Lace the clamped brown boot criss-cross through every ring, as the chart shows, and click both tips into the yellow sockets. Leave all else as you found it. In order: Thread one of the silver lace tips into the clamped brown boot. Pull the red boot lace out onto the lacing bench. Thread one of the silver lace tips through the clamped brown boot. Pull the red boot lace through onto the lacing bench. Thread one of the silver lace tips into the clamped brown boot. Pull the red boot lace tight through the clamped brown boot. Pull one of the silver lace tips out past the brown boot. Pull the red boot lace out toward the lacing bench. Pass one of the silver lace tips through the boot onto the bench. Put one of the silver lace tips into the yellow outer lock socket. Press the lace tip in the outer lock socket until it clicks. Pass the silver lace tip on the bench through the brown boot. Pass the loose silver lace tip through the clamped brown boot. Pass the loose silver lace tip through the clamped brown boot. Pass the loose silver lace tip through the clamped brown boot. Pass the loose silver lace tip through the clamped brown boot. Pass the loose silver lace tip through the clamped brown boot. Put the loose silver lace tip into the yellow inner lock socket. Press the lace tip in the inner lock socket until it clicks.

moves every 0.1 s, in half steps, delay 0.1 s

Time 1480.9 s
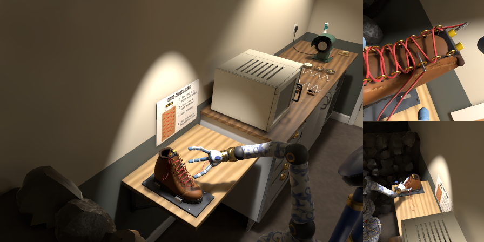C533 R523761560403514482478463590142t500418646i567539646m432539647e631711521

R500500500500500500500
Rt500499499i497498500m502499500
Rt500509503i490494503m510494503
Rt500514505i490494503
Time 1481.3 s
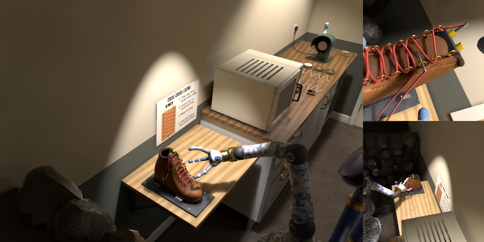C533 R523761560403514481478463590142t500418646i567539647m433539647e631711521

Rt500514505i490494503m510494503
Rt500515504i490494502m510494502
Rt500515503i490494502m510494502
Rt500515502i490494501m510494501
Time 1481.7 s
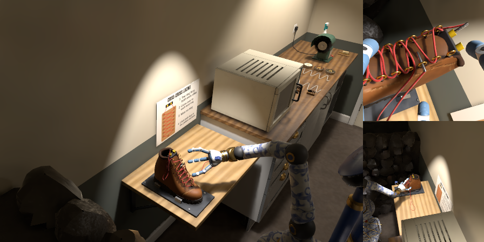C533 R523761560403514481478463590115t500433651i555532650m444532650e631711521

Rt500515502i490494501m510494501
Rt500515500i490494500m510494500
Rt500515500i490494500m510494500
Rt500516499i490494499m510494499
